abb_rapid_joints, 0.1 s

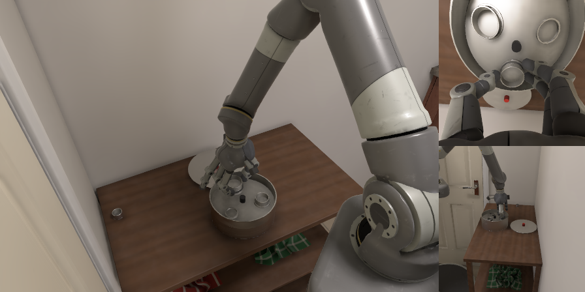R joints 40 40 18 119 -46 24 -54, 501 -200 97, 8 -6 -100, 51 86 -1, 47, tips 0 -35 176, 30 28 177, 0 35 179, -30 99 175. Torso joints 919. Base. Camera 125 445 870, 42 -64 -64, -85 -52 -4
MoveAbsJ [39.7,40.4,18.4,119.2,-45.7,23.8,-54.0], vmax, fine, tool0;
g_MoveTo 47.3;
Set_thumb [0.0,-35.3,176.1];
Set_index [30.3,28.0,177.1];
Set_middle [0.0,35.2,178.5];
Set_ring [-30.3,98.6,174.6];
Set_torso [919.3];
Set_base [0.0,0.0,0.0];

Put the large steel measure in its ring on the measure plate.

MoveAbsJ [39.0,40.9,17.6,119.3,-46.1,22.8,-53.1], vmax, fine, tool0;
g_MoveTo 32.0;
Set_thumb [0.0,-25.8,173.6];
Set_index [30.3,24.5,176.1];
Set_middle [0.0,22.7,175.5];
Set_ring [-30.3,98.4,174.6];
Set_base [0.2,0.0,0.0];
